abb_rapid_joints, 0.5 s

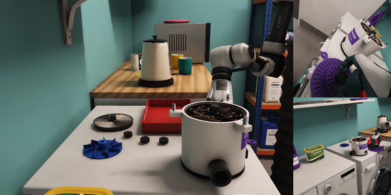R joints 1 6 109 23 -76 -25, 432 -209 37, 0 0 -100, 88 48 0, 47, tips 15 16 124, 24 78 126, 6 78 126, -10 40 62, -22 39 56. Torso joints 460. Base. Camera 1142 154 354, -68 -68 -28, -70 71 -3
MoveAbsJ [0.7,6.5,109.3,22.8,-76.1,-25.4], vmax, fine, tool0;
g_MoveTo 47.1;
Set_thumb [15.1,15.8,124.1];
Set_index [23.8,78.0,125.5];
Set_middle [6.3,77.8,125.5];
Set_ring [-10.1,40.3,61.8];
Set_little [-21.7,39.2,55.8];
Set_torso [460.1];
Set_base [0.0,0.0,0.0];

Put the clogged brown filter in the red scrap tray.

MoveAbsJ [2.9,7.3,115.7,23.0,-84.0,-22.0], vmax, fine, tool0;
g_MoveTo 37.6;
Set_thumb [15.1,20.9,125.1];
Set_index [23.8,72.9,125.6];
Set_middle [6.3,72.8,125.6];
Set_ring [-9.9,39.7,65.7];
Set_little [-21.5,39.0,60.0];
Set_base [0.1,0.0,0.0];
